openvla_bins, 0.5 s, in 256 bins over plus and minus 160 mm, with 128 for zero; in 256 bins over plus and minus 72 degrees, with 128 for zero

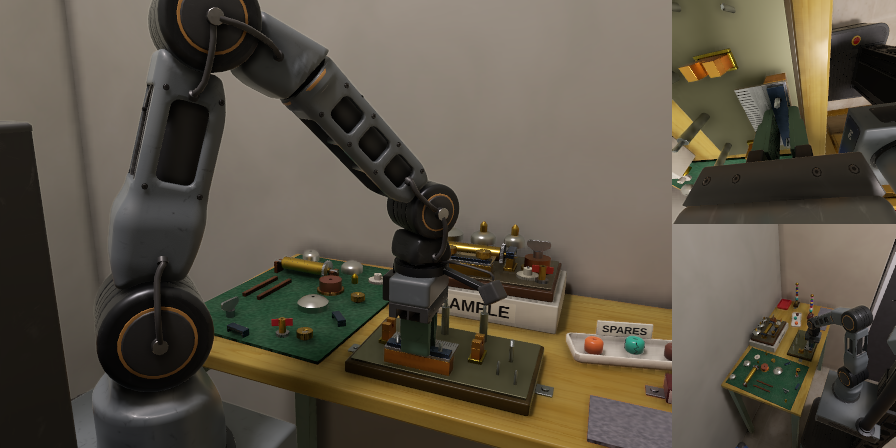R 113 160 742, 1 97 25, -45 23 -86, 15. Base. Camera 1261, -1 -97 -25

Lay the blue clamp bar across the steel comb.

128 127 130 128 128 128 24 128 128 128
